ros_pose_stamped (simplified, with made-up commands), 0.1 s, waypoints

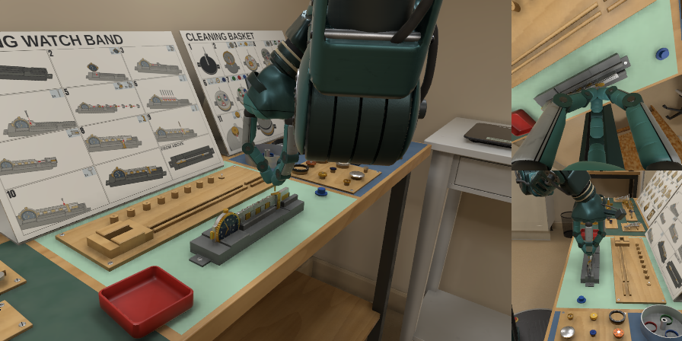R 213 -361 75, 0 0 -100, -98 -20 0, 0, tips 0 -7 153, 7 4 152, -7 4 152. Base. Camera 88 206 295, 25 -90 -35, -96 -28 3
pose: {position: {x: 0.2127, y: -0.3608, z: 0.0753}, orientation: {x: -0.773, y: 0.634, z: -0.001, w: 0.000}}
gripper: {position: 0.0000}
thumb: {thumb_x: 0.0000, thumb_y: -0.0070, thumb_z: 0.1530}
index: {index_x: 0.0074, index_y: 0.0043, index_z: 0.1522}
middle: {middle_x: -0.0069, middle_y: 0.0040, middle_z: 0.1523}
base: {forward: 0.0000, left: 0.0000, turn_left: 0.000}

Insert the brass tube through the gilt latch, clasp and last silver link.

pose: {position: {x: 0.2153, y: -0.3625, z: 0.0752}, orientation: {x: -0.772, y: 0.635, z: -0.001, w: -0.001}}
thumb: {thumb_x: 0.0000, thumb_y: -0.0048, thumb_z: 0.1525}
index: {index_x: 0.0038, index_y: 0.0035, index_z: 0.1505}
middle: {middle_x: -0.0033, middle_y: 0.0032, middle_z: 0.1506}
